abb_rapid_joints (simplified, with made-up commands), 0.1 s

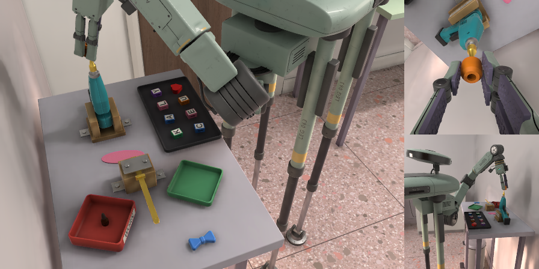R joints -34 123 44 89 55 113 159, 561 -188 1256, 14 -25 -96, 87 48 0, 26. Torso joints 617. Base. Camera 955 467 1696, -55 -47 -69, -66 75 1
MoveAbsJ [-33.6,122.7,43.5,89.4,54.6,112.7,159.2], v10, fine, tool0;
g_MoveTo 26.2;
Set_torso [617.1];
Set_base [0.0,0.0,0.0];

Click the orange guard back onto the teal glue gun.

MoveAbsJ [-32.4,122.8,46.2,90.0,53.9,114.1,158.8], v150, fine, tool0;
g_MoveTo 0.3;
Set_base [0.0,0.1,0.0];
